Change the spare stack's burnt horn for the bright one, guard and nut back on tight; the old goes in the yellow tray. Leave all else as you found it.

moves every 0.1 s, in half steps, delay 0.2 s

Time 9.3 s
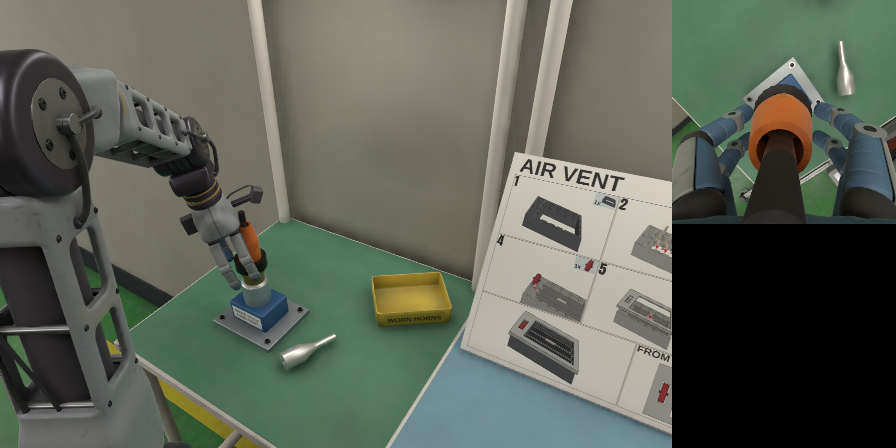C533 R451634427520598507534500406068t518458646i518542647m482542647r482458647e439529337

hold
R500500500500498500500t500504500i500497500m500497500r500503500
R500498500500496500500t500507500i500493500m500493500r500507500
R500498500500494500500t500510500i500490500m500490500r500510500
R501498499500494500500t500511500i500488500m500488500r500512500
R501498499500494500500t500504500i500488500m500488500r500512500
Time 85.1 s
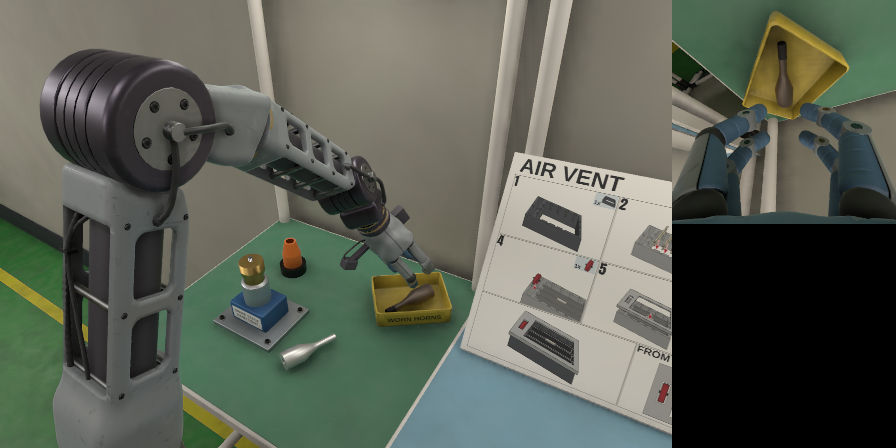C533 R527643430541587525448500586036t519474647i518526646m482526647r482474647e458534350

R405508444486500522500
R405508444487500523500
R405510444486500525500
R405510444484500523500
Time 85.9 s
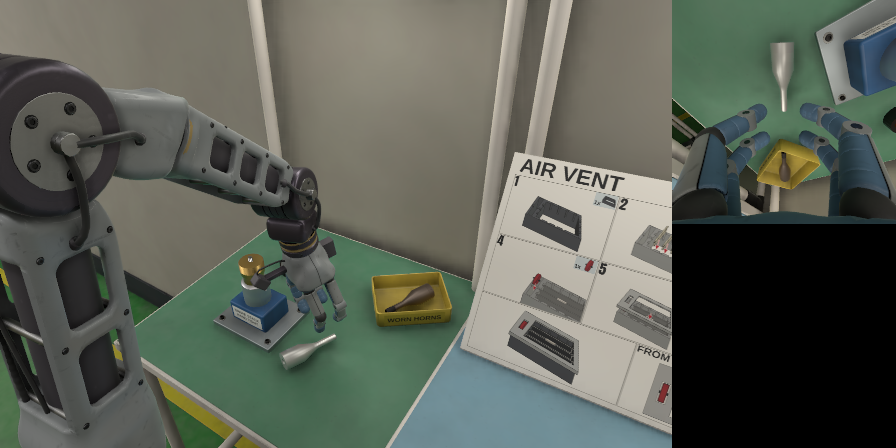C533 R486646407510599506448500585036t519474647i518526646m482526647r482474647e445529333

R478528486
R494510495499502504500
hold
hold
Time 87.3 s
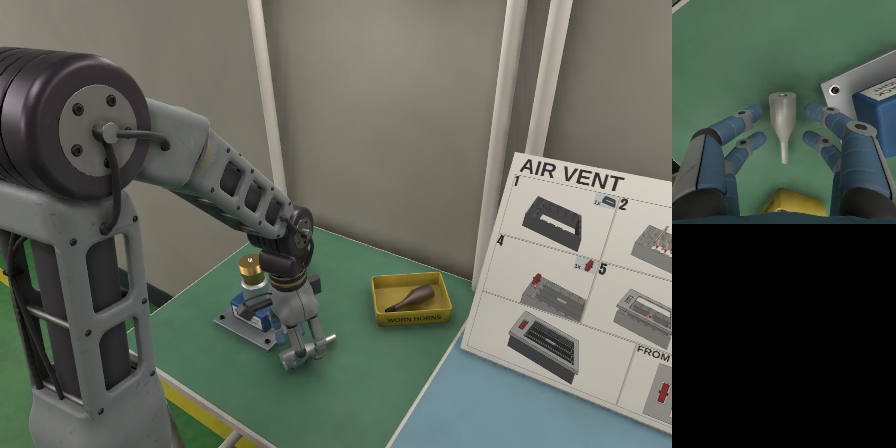C533 R478661402500600500448500585046t519469647i518531647m482531647r482469647e448530341

hold
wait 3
Rt500504500i500497500m500496500r500504500
Rt500508500i500493500m500493500r500507500
Rt500511500i500490500m500490500r500510500
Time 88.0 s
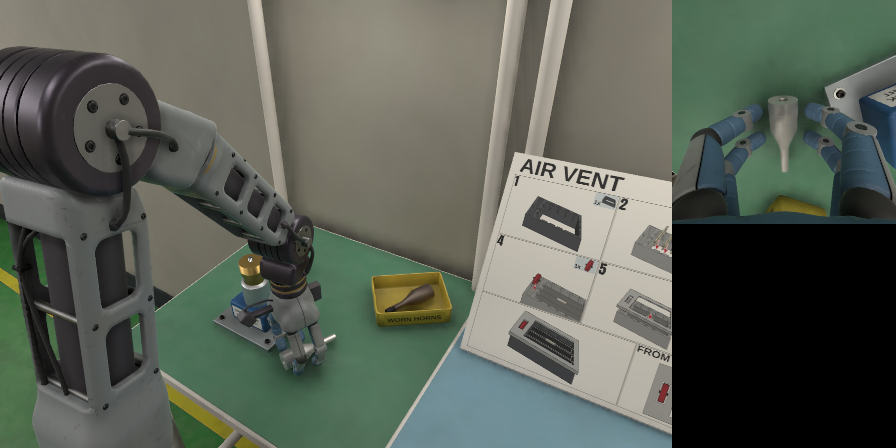C533 R477664401500600500448500585046t519469647i518531647m482531647r482469647e449531343

Rt500511500i500488500m500489500r500511500
Rt500511500i500488500m500488500r500512500
Rt500504498i500495498m500496498r500503498
Rt500509495i500486494m500490495r500509495
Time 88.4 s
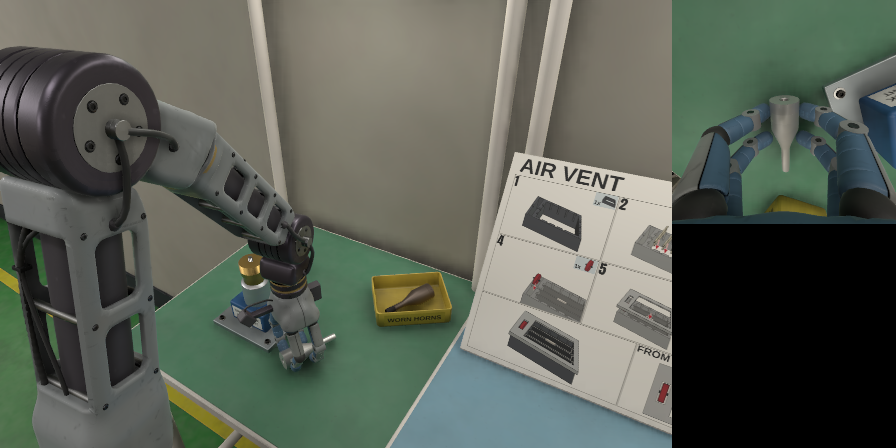C533 R477664402500600500448500585029t519479648i518523647m482520647r482480647e449531343

Rt500515493i500477490m500483492r500516492
Rt500517493i500476490m500482492r500518493
Rr500516494
Rt500512496i500484494m500490496r500509497
hold
Ri500483494
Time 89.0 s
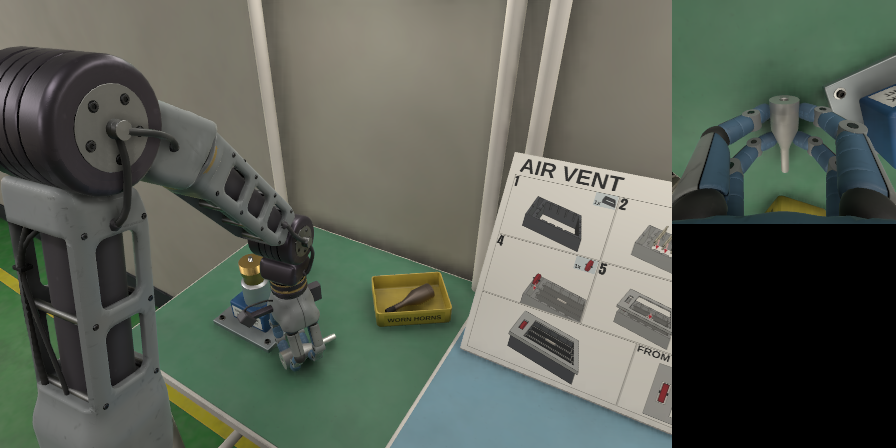C533 R477664401500600500448500585027t519480646i518522646m482517645r482484645e449531343

R501490499
R504478496
R504460496503502497500
R501440499504504493500
R494430503508508485500t500514495i500481493m500488496r500511496
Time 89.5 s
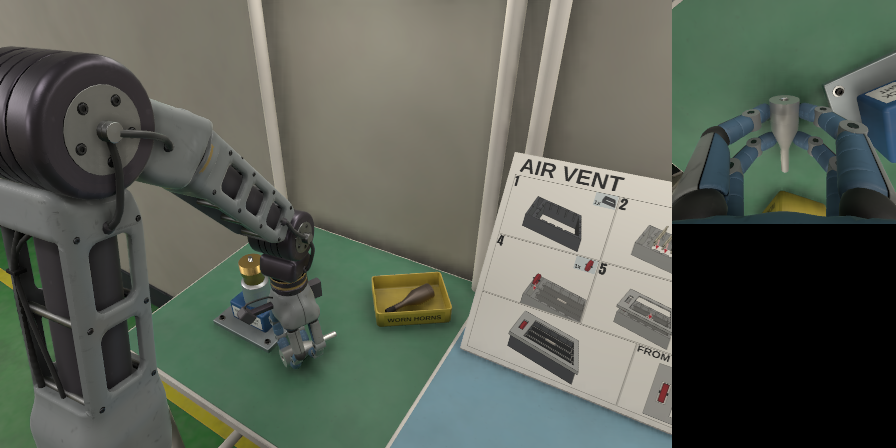C533 R478661401500600500448500585027t519480646i518522646m482517645r482484645e449530341

R488430511513512477500t500515494i500478491m500485494r500513495
R480430517517516469500t500517493i500476490m500483493r500515494
R478430521517518467500
R478432521515518465500
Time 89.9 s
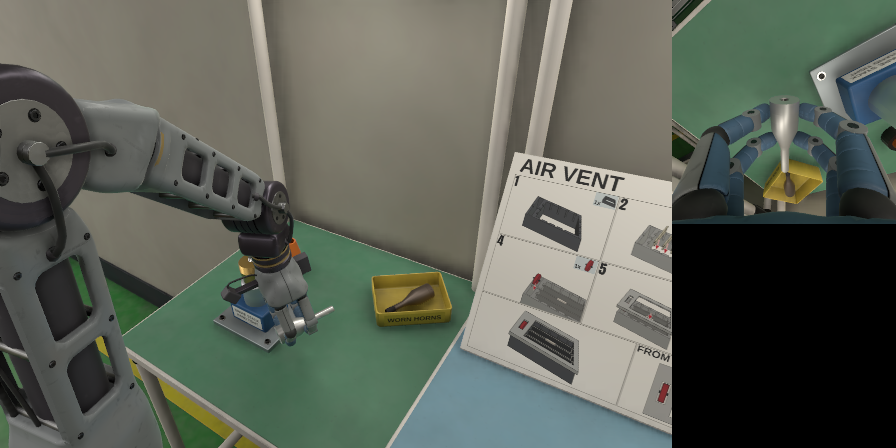C533 R476644403517598509456500590027t519480646i518522646m482517645r482484645e440528324

R478434521514516467500
R478436521514516467500
R479440524512518465500
R477446525511518464500
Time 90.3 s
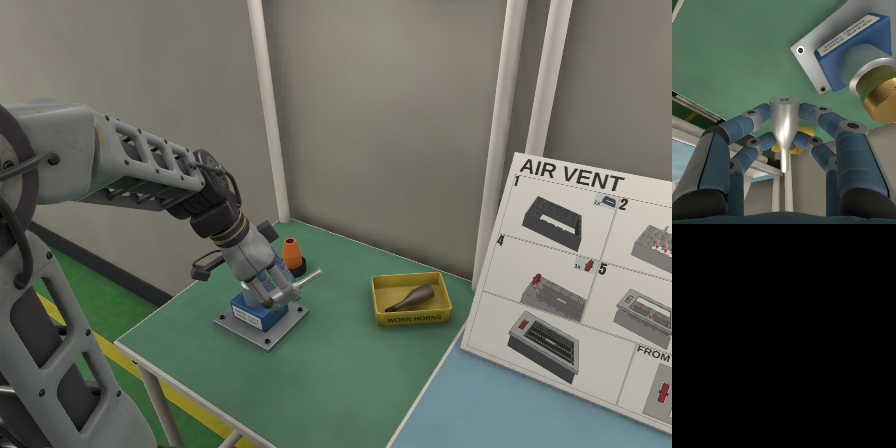C533 R472630408542589515467500594026t519480646i518522646m482517645r482484645e438528315

R476452527511518464500
R471454533511518464500
R463454544508518464500
R456460552505518464500
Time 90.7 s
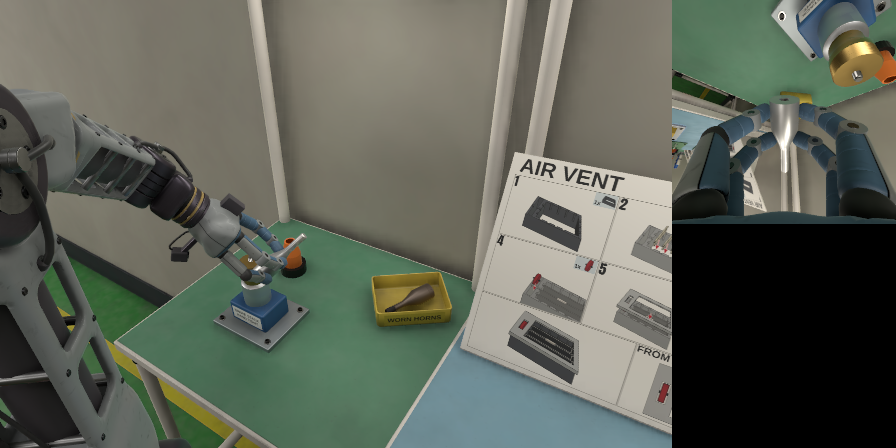C533 R467619414566574514479500598026t519480646i518522646m482517645r482484645e439528321

R453474555505516464500
R456488552507514463500
R464500540504514463500t499517493m500484494r500514495
R475508528502510462500
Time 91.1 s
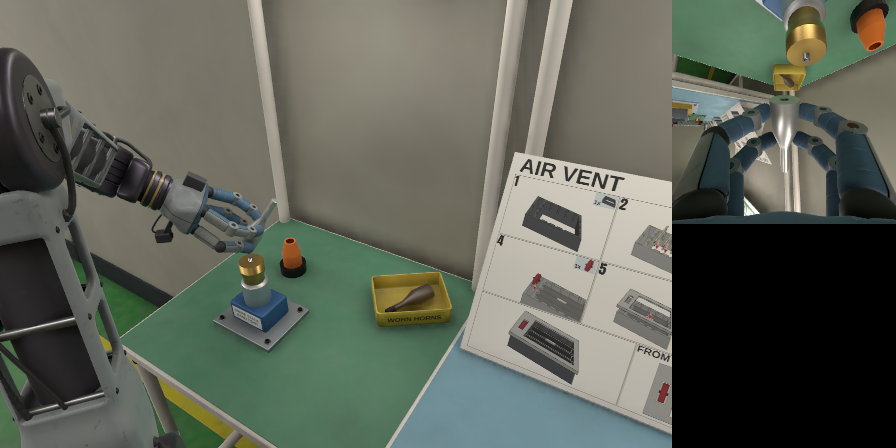C533 R459613423583556508490500600026t519480646i518522646m482517645r482484645e434529337

R485516516502506462500
R492520509502502462500
R497524503501502463500
R499528501501502463500
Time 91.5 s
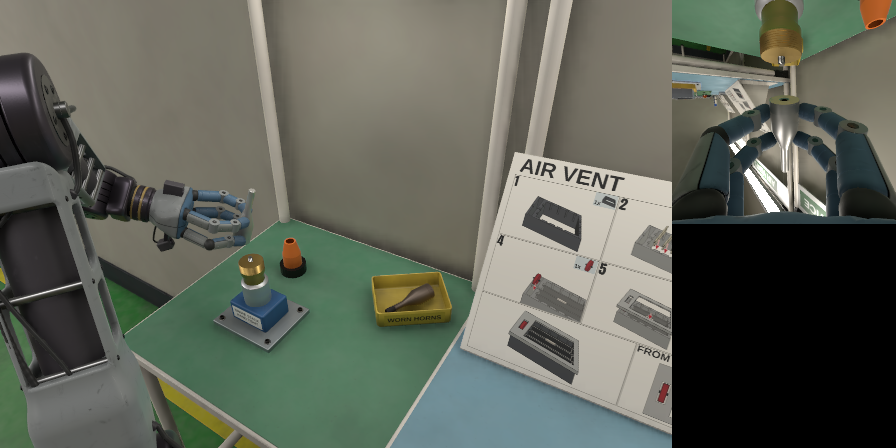C533 R455614429595530503497500600026t518480646i518522646m482517645r482484645e425535356

R499528501501502463500
R499522501500502470500
R500510500501502484500
hold
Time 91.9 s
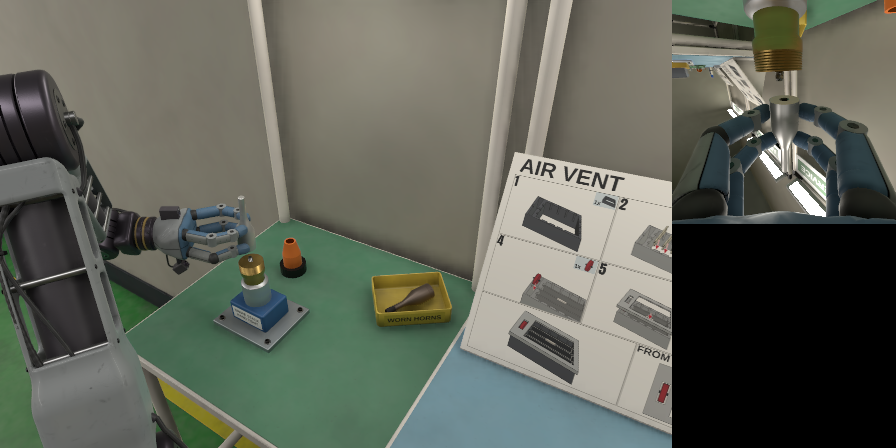C533 R454619429600504502498500600026t518480646i518522646m482517645r482484645e418542370

R501498499500500500500
hold
R500500500
Ri500475489
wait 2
R500504497
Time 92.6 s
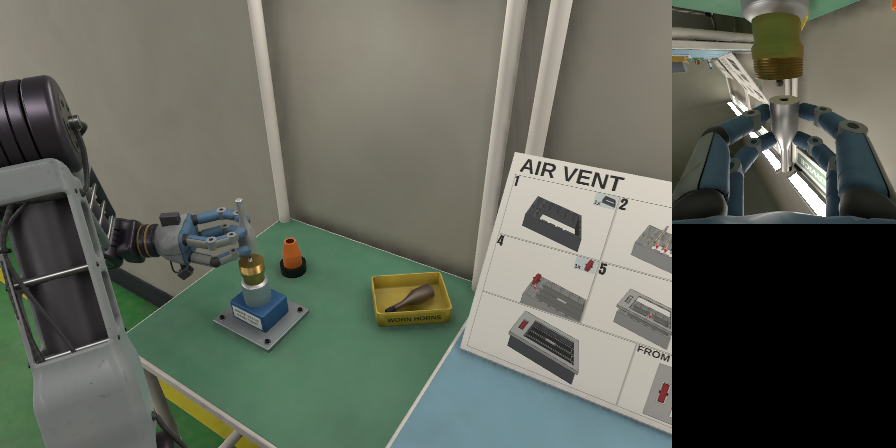C533 R454620429600500502498500600026t518480646i518522646m482517645r482484645e416544374

R501510496
R501512496
R501512496
R500512497
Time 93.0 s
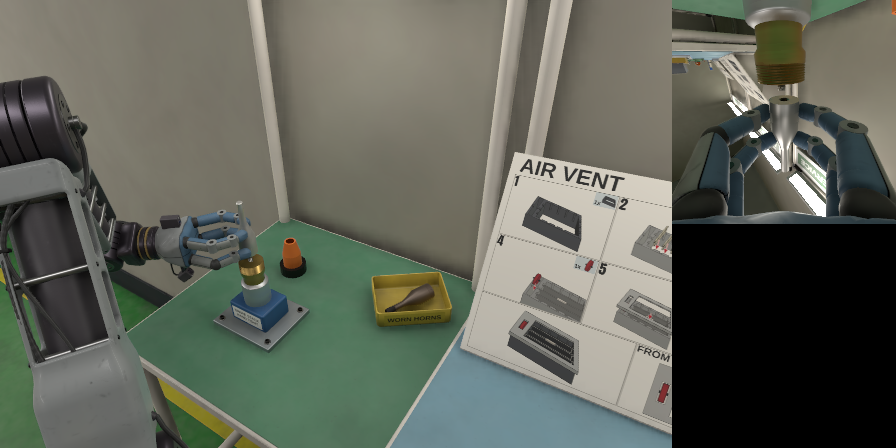C533 R455621428600500502498500600026t518480646i518522646m482517645r482484645e415545375

R501512499
R500512500
R500512500
hold
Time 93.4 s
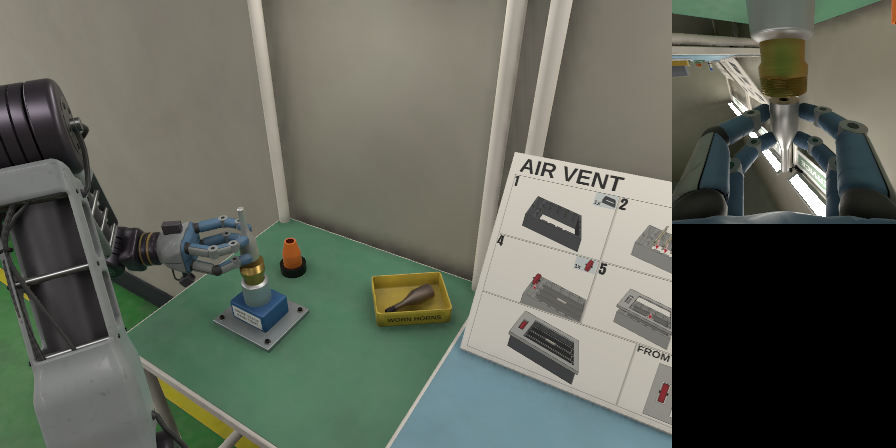C533 R455624428600500502498500600026t518480646i518522646m482517645r482484645e415546376

Ri500476490r500512496
hold
hold
hold
R500500500500500500500
hold
hold
hold
R500500500500500500500
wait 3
R501502499501498501500t500512495i500482493m500489496r500508497
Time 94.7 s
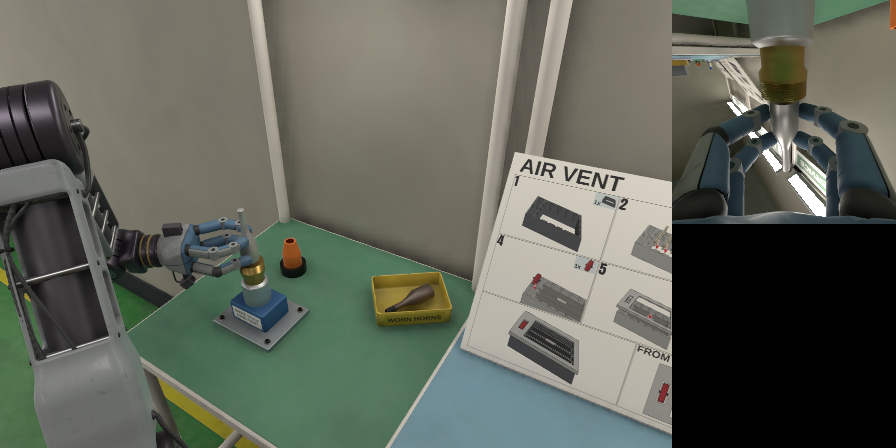C533 R455625428600499502498501600026t518480646i518522646m482518646r482484645e414547377

R501504499501496501500t500504499i500495498m500497499r500502499
R501504499501496501500t500499500i500501500m500501500r500499500
R501504499501494501500
R501504499500494500500t500499500r500499500
R501502499500494500500t500499500i500501500m500500499r500499500
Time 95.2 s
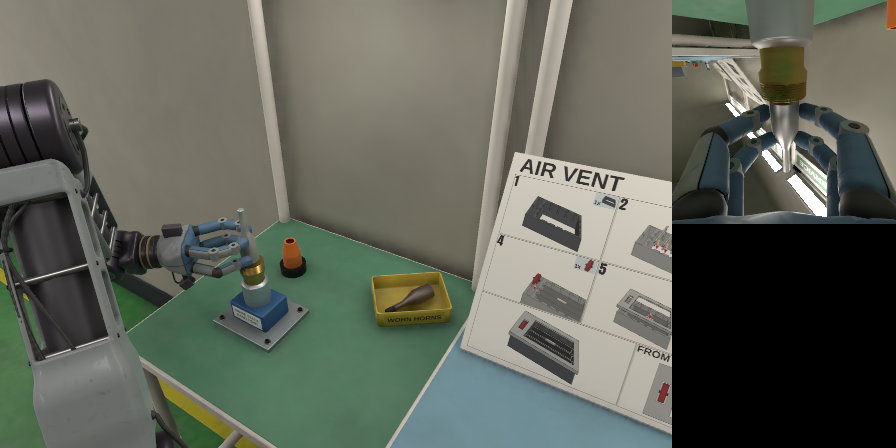C533 R455625428600500504496500600029t518479646i518523646m482519646r482483645e414546376

R500502500500494500500t500497500i500503500m500502500r500497500
R500500500500496503500t500492500i500507500m500509500r500489501
R501498501498496514500i500507500m500511501r500489501
R503496503497496527500i500504500m500508501
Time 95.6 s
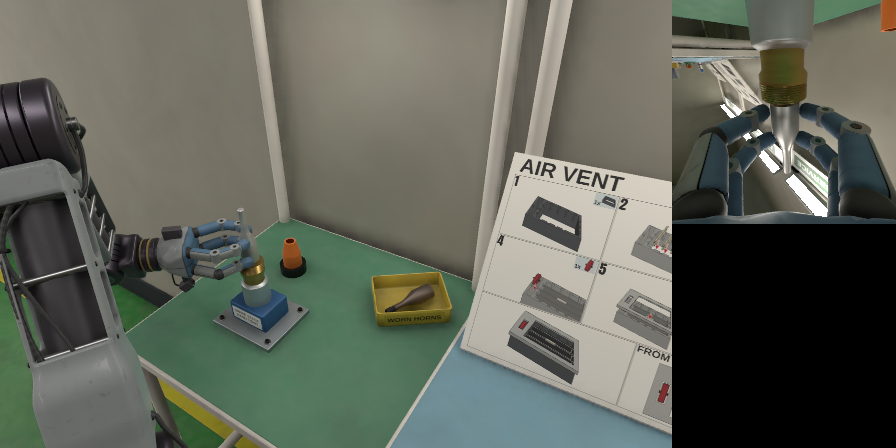C533 R455625428600500508492500600032t518477646i518525646m482521646r482482645e415545375

R504496501496490534500i500501500
R504496501495482536500i500499500
R504494501493478534500r500499500
R504496501492476536500
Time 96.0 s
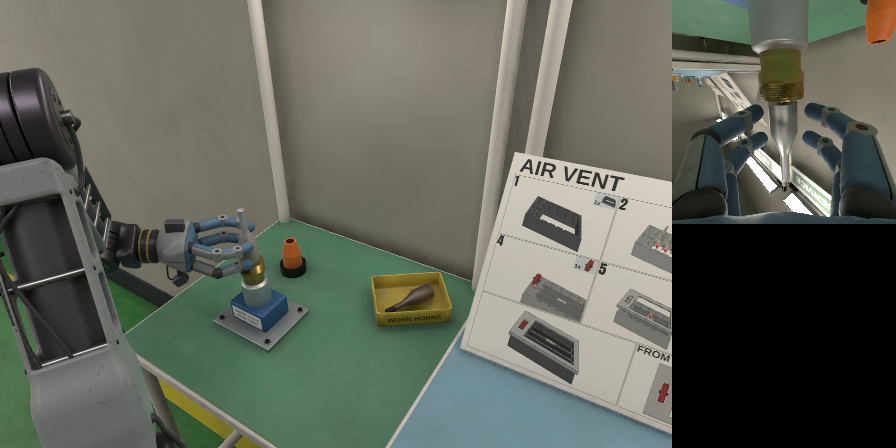C533 R455625428598516512488500599045t518470647i518531646m482530647r482471646e419540366

R504496501490476534500
R506496500489478533500
R506496503488478535500
R507496501486478533500
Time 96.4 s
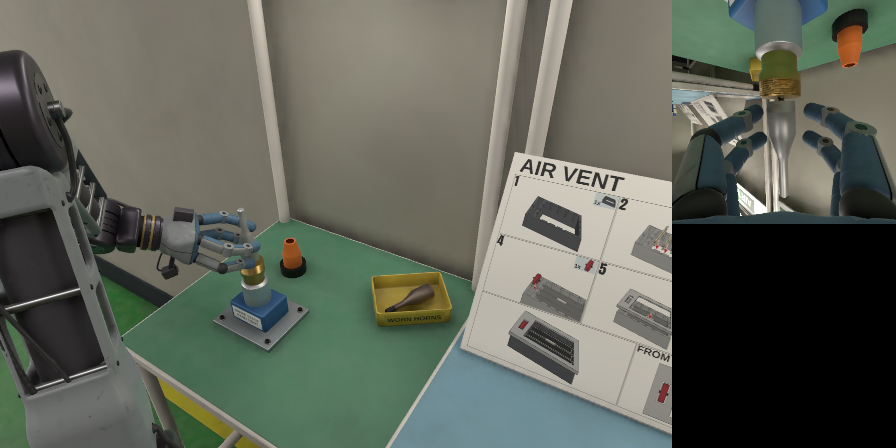C533 R456625429587541526471500596045t518470646i518530646m482530647r482471646e428532349

R507498501485478532500
R506498503485478532500
R504496504483478531500
R506498503480476531500
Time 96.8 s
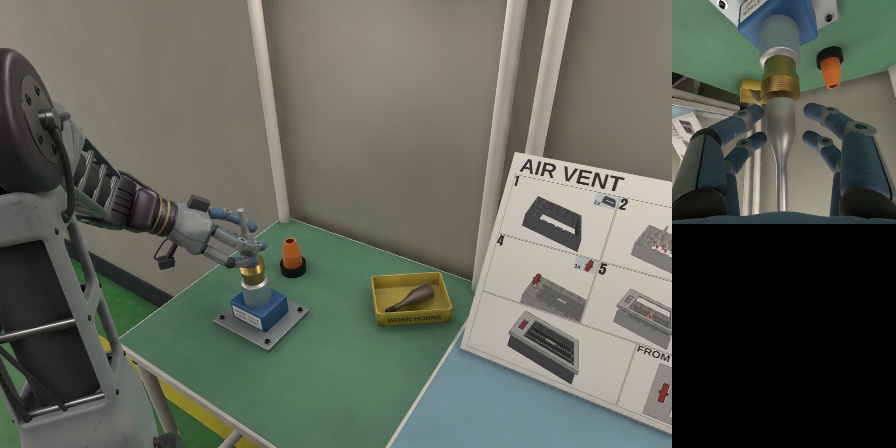C533 R456625430569564534456501590045t518470646i518530646m482530647r482471646e435529334

R506498503479476529500
R504496504479478529500
R506498505477478528500
R506498505477476525500
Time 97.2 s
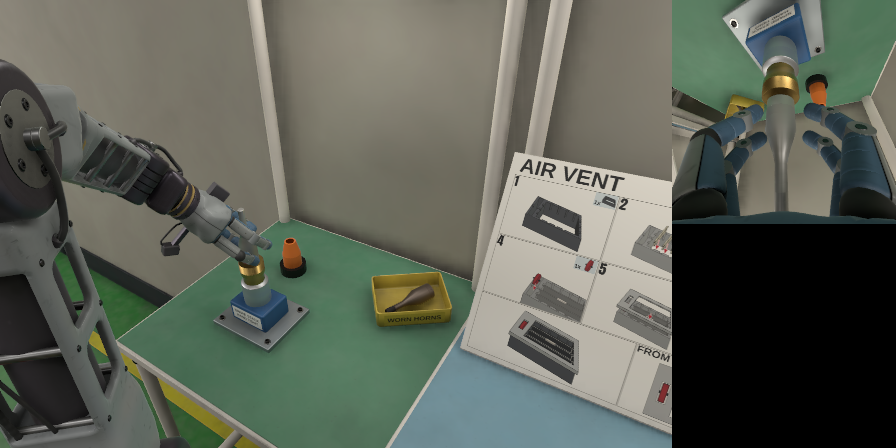C533 R457625431544583533440500580045t518470646i518530646m482530647r482471646e439528325

R504498504476476524500
R503498506473476524500
R505500507473476524500
R505500507471478523500
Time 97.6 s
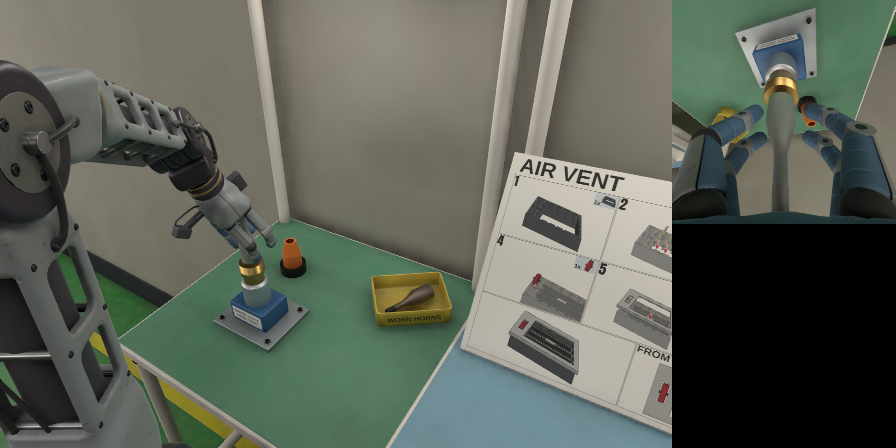C533 R458624431522595523427500569045t518470646i518530646m482530647r482471646e439528330

R505498507470478521500
R503500506473470518500
R495500506481436510500
R488500505493400502500
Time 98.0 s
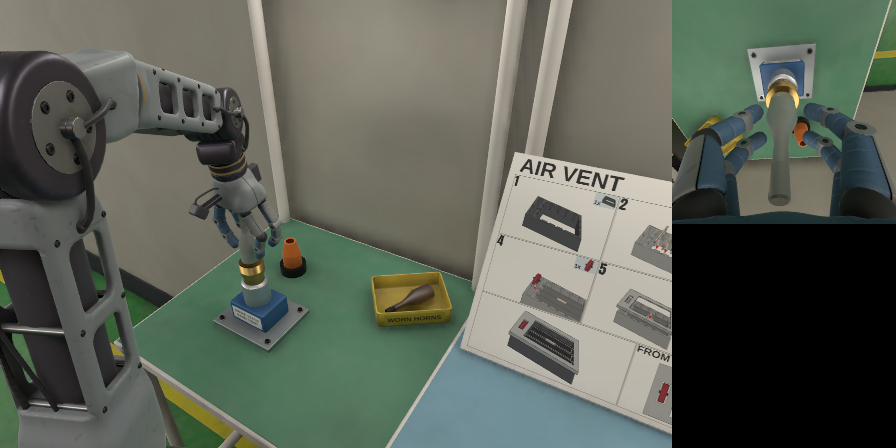C533 R458624433503600505417500555045t518470646i518530646m482530647r482471646e442530341

R482500502499382499500
R482500500499378499500
R483500495499378499500
R485500489500378500500
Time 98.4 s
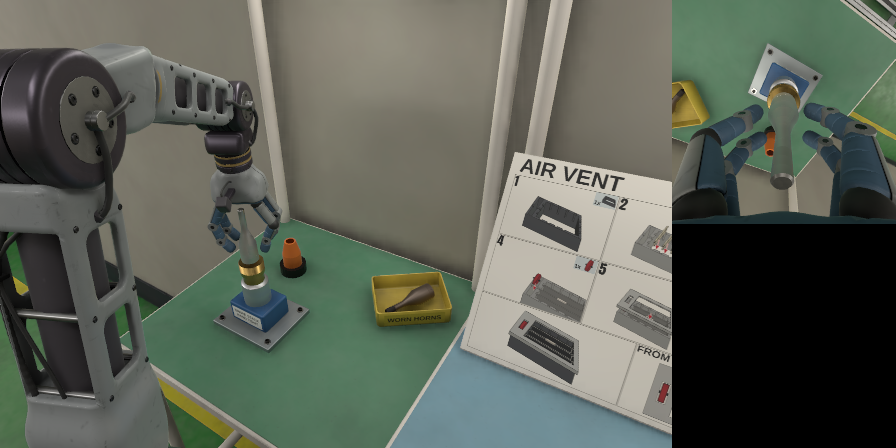C533 R455624433500600500401500486045t518470646i518530646m482530647r482471646e442530343

R486500485500378500500
R489500488499388501500
R494500492500428500500
hold
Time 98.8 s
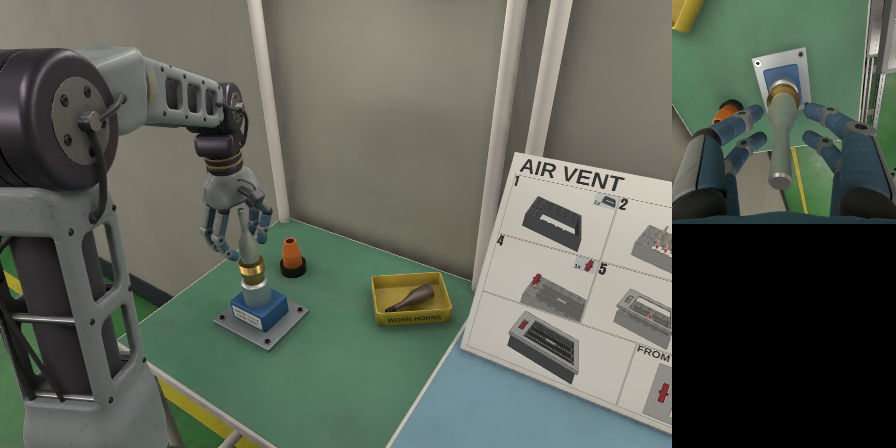C533 R452624431500600500440500420045t518470646i518530646m482530647r482471646e441530341

R500500497500496500500
hold
hold
R501500501500504500500t500502500i500499500m500498500r500501500
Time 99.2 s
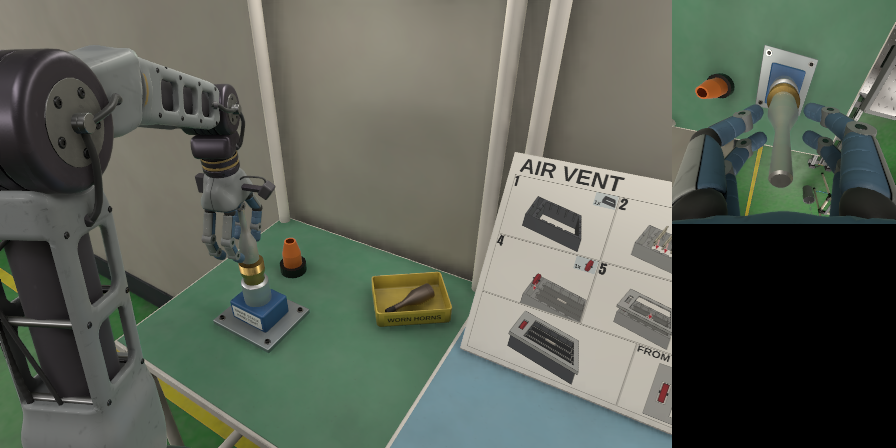C533 R452624430500600500468500405045t518470646i518530646m482530647r482471646e441530340

R500500503500506500500t500505500i500495500m500495500r500505500
R500500503500506500500t500508500i500492500m500491500r500508500
R500500500500506500500t500510500i500489500m500489500r500511500
R500498500500506500500t500511500i500489500m500488500r500511500
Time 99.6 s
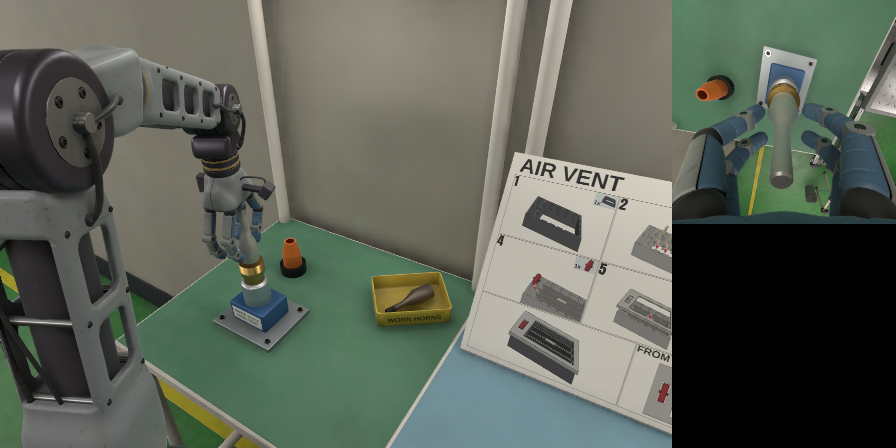C533 R452624430500600500466500406039t518473646i518528646m482528647r482473646e441530340

R501498501500514500500t500501500i500499500m500498500r500501500
R505500507500554500500t500508497i500490496m500492496r500507497
R509500511500596500500t500514493i500480491m500484491r500515492
R513500512500616500500t501519492i500475489m500479490r500521490
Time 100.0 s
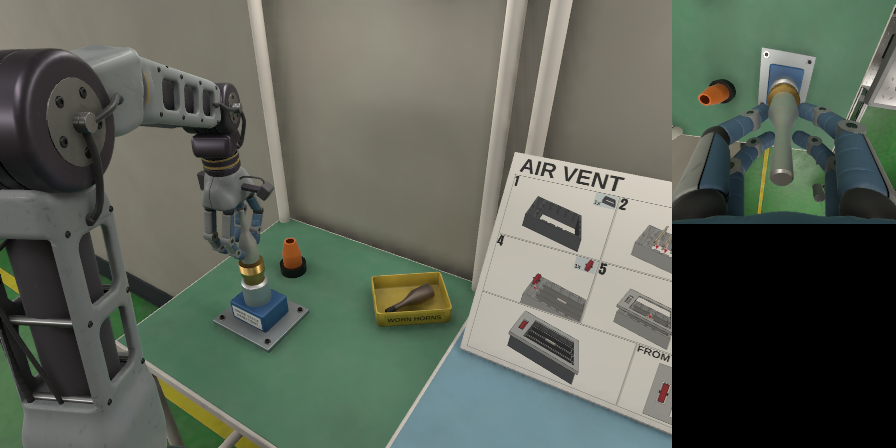C533 R452624431500600500456500410030t518477648i518523647m482518647r482482646e441530340

R516500509500620500500m500485493r500515493
R517498505500622500500t501520492i500474489m500490496r500511496
R518498500500622500500
R517498496500622500500
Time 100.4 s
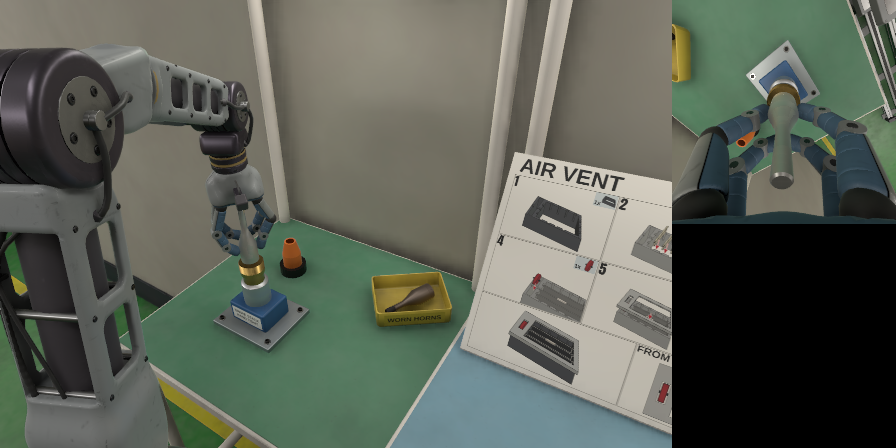C533 R455624433500600500404500473027t518479646i518521646m482505640r482494640e442530343

R517498493500622500500m500490496
R515498489501622499500
R512498484501622499500
R508500483500622500500
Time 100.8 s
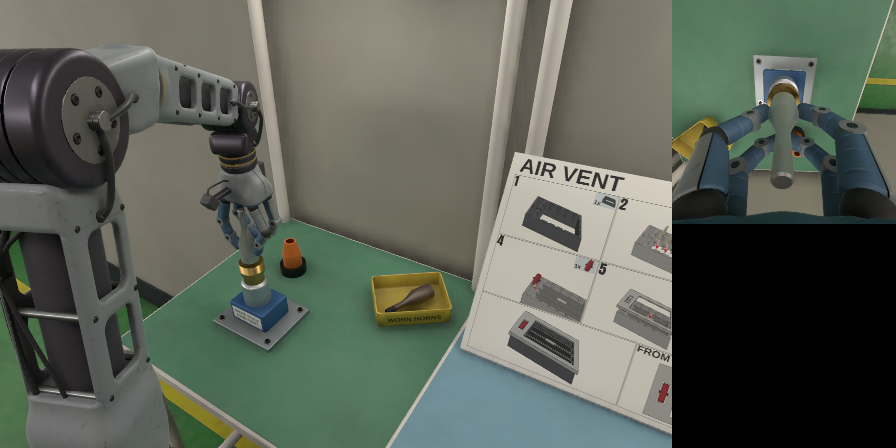C533 R459624433500600500419500559026t519479646i518521646m482505641r482494641e443530343

R505500483501622501500
R500498482501622501500
R496498480500622500500
R492500482500622500500
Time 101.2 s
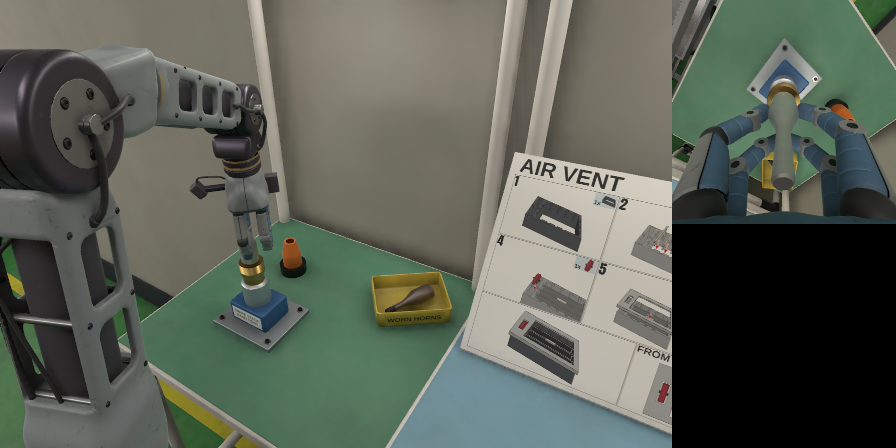C533 R461624429500600500496500600026t519479646i518521646m482505641r482494641e443530341

R489500485500620500500
R485500487501620501500
R482500490501622501500
R481500494500622500500
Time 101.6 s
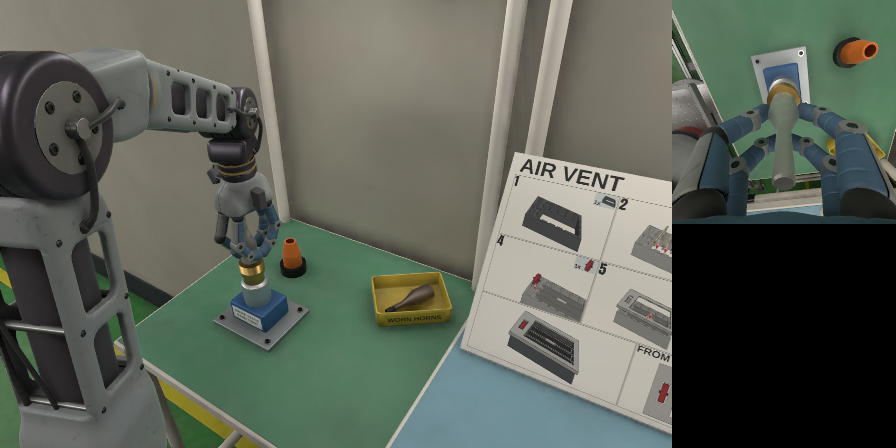C533 R459624425500600500575500566026t519479646i518521646m482505641r482494641e442529337

R482498500500622500500
R482500502500622500500
R483500507503622500500
R485498511503622500500
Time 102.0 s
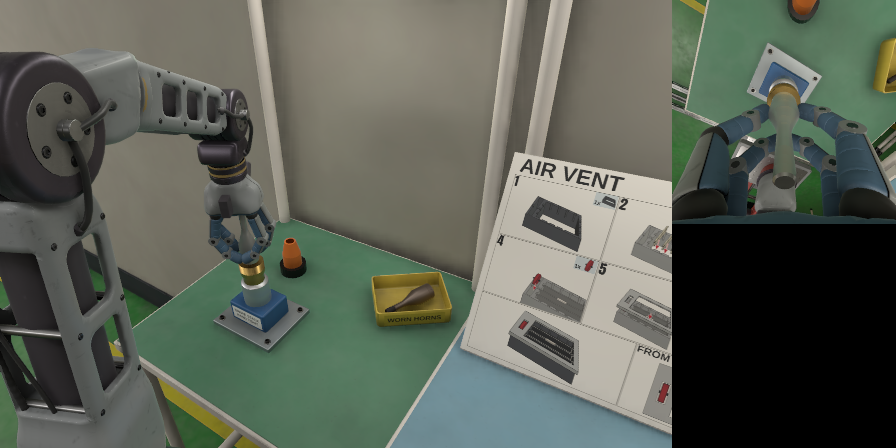C533 R455624424500600499598500482026t519479646i518521646m482505641r482494641e441529336

R488498513500622500500
R491498516500622500500
R494500516500614500500
R496498510500572500500
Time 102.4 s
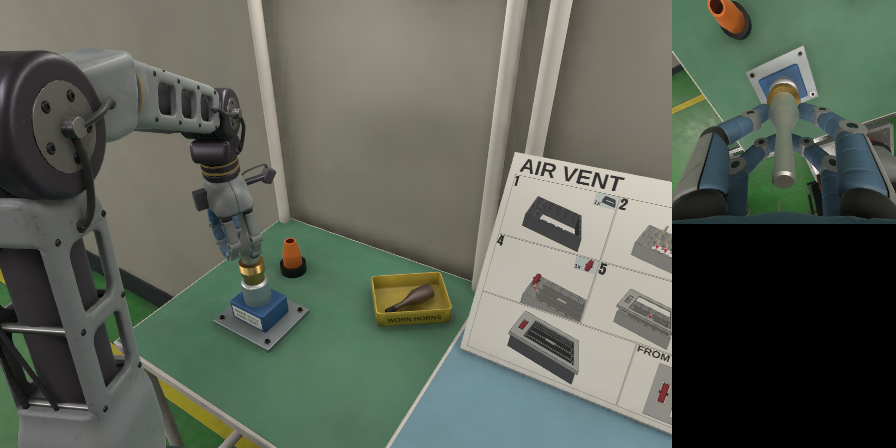C533 R452624427500600499548500412026t519479646i518521646m482505641r482494641e441529337

R500498503500526500500t500519493i501473489
Ri501473489
Ri501473489
Rt500515495i501480493m500492497r500508497
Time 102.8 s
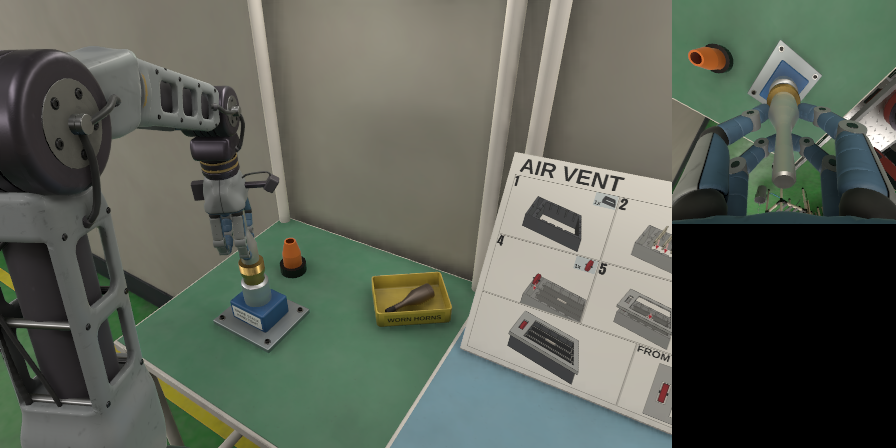C533 R451624429500600500507500400026t519479646i518521646m482505641r482494641e441529339

R500500500501498499500t500505498i500493498m500497499r500503499
R500500497501496499500t500500499i500501500m500501500r500500499
R500500497500494500500t500499500r500499500
R500500500500494500500i500501500
R500500500500494500500t500500499i500501500m500501500r500499500
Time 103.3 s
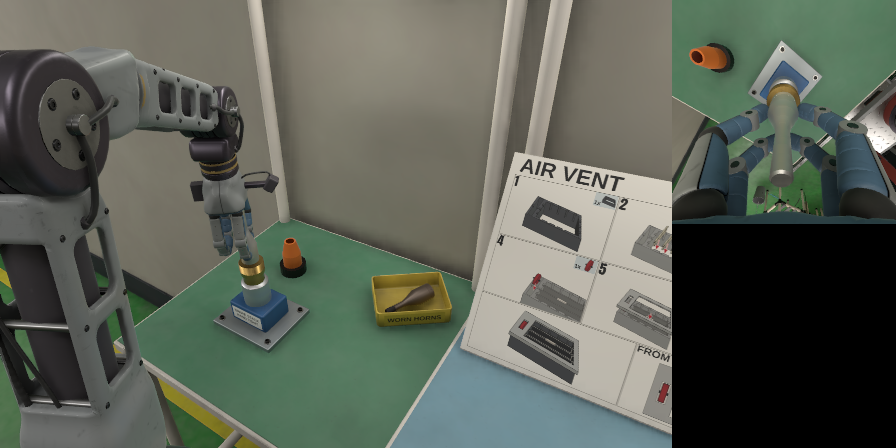C533 R451624428500600500509500400030t519477647i518522646m482507642r482493642e441529339

R500500497500486500500t500498500i500503500m500503500r500497500
R502500491500446500500t500493500i500507500m500511502r500489502
R506500487500404500500t500493500m500516503r500484503
R511500485500382500500t500496500i500504500m500516504r500485504
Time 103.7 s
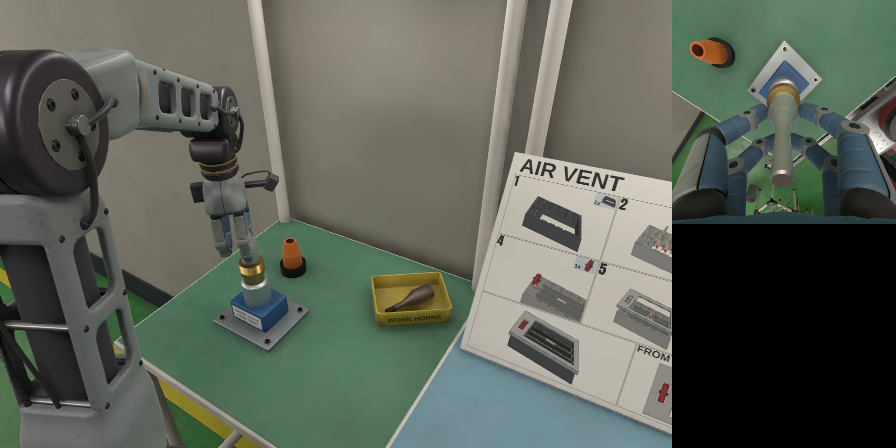C533 R451624428500600500519500402033t519475646i518525646m482508642r482491642e441529338

R512500487499378499500t500501500i500499500m500512503r500489503
R515500489499378499500i500498500
R517500493497378500500i500499500
R518500498499378501500m500502500r500498500
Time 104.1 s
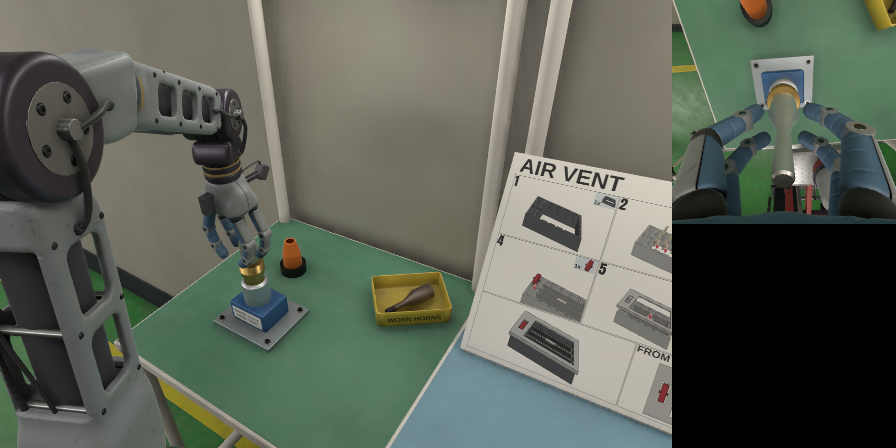C533 R454624425500600500587500450042t519471646i518529647m482525646r482475646e441529336

R517500502500378500500
R517500505500378500500
R516500509499378499500
R513500512499378499500
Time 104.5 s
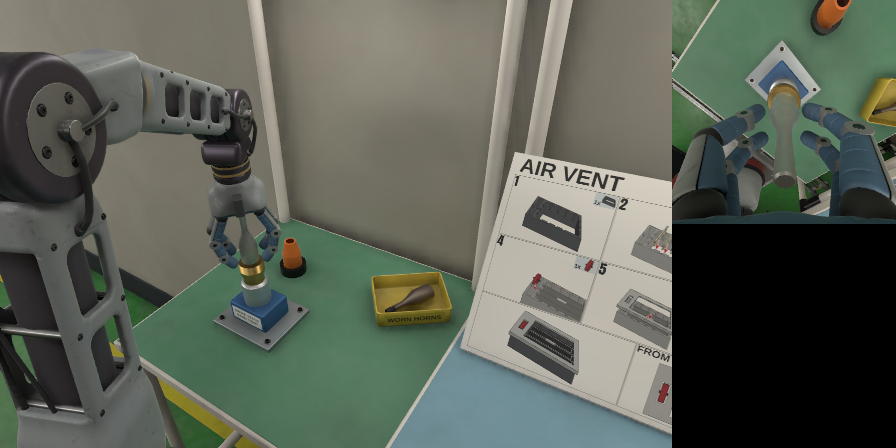C533 R457624425500600500593500537040t519472646i518528646m482528646r482472646e441529336

R509500517500378500500
R505500518500378500500
R502500518500378500500
R498500517499378499500
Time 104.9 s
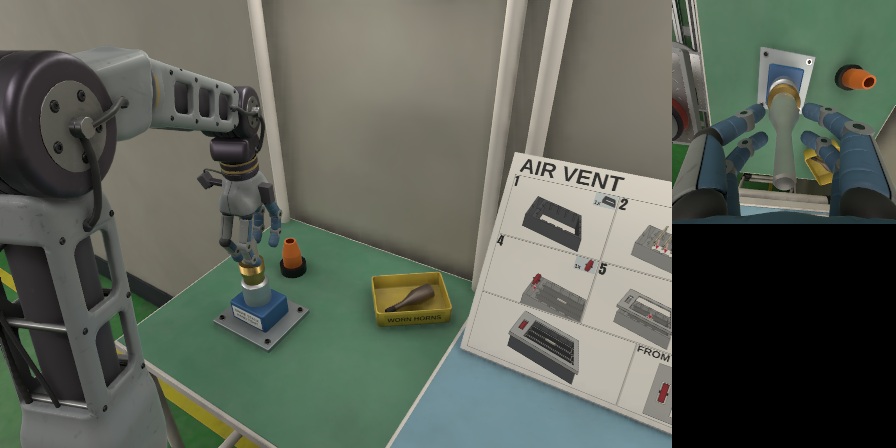C533 R460624428500600500529500596040t519472646i518528646m482528646r482472646e442529338

R495500517499378499500
R491498516500378500500
R488498513499378501500
R485500511499378499500
